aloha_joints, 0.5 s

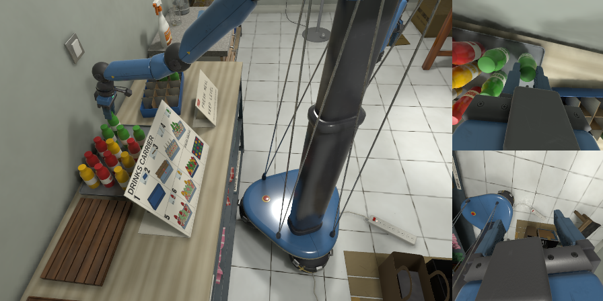R joints 49 4 110 0 -114 -49, 321 -494 975, 0 0 -100, 0 -100 0, 94. L joints 67 41 43 -1 -69 3, 326 802 928, 9 24 -97, 94 -34 0, 29. Torso joints 798. Base. Camera -736 491 1761, 64 -11 -76, -25 -96 -7
[1.169, 0.718, 0.754, -0.013, -1.213, 0.055, 0.30, 0.859, 0.073, 1.916, -0.002, -1.989, -0.860, 1.00, 0.798, 0.000, 0.000, 0.000]

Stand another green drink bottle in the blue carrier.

[1.060, 0.561, 1.254, -0.040, -1.559, 0.157, 0.25, 0.858, 0.073, 1.916, -0.002, -1.989, -0.859, 1.00, 0.798, 0.000, 0.000, 0.000]
